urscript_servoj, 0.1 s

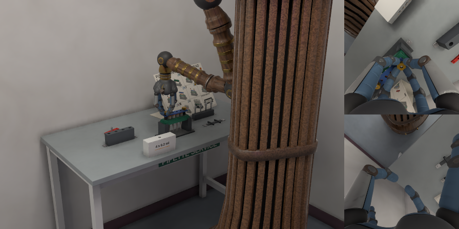R joints 59 -12 -57 120 -11 -113 -32, 471 -205 169, 0 -1 -100, 91 42 0, 32, tips 0 -25 163, 146 0 157, 0 26 163, -146 0 157. L joints -98 23 133 124 -17 -107 -109, 398 360 147, 0 1 -100, -41 91 1, 19, tips 0 19 178, 20 0 179, 0 -20 179, -19 0 178. Torso joints 590. Base. Camera -1631 800 909, 91 -21 -35, -23 -97 -1
servoj([1.0350, -0.2044, -0.9997, 2.0997, -0.1935, -1.9775, -0.5556]) # right
rq_move(214) # right
set_thumb([0.000, -0.025, 0.163]) # right
set_index([0.146, 0.000, 0.157]) # right
set_middle([0.000, 0.026, 0.163]) # right
set_ring([-0.146, 0.000, 0.157]) # right
servoj([-1.7167, 0.3943, 2.3275, 2.1684, -0.3022, -1.8706, -1.8979]) # left
rq_move(230) # left
set_thumb([0.000, 0.019, 0.178]) # left
set_index([0.020, 0.000, 0.179]) # left
set_middle([0.000, -0.020, 0.179]) # left
set_ring([-0.019, 0.000, 0.178]) # left
set_torso([0.590])
set_base([0.000, 0.000, 0.0000])

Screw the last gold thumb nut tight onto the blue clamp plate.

servoj([1.0348, -0.2049, -0.9993, 2.0998, -0.1939, -1.9766, -0.5560]) # right
rq_move(213) # right
set_index([0.145, 0.000, 0.158]) # right
set_ring([-0.147, 0.000, 0.157]) # right
servoj([-1.8249, 0.3549, 2.3959, 2.1693, -0.2545, -1.8864, -2.2837]) # left
rq_move(249) # left
set_thumb([0.000, 0.009, 0.173]) # left
set_index([0.004, 0.001, 0.171]) # left
set_middle([0.001, -0.005, 0.170]) # left
set_ring([-0.005, -0.001, 0.171]) # left
set_base([0.000, 0.000, 0.0001])
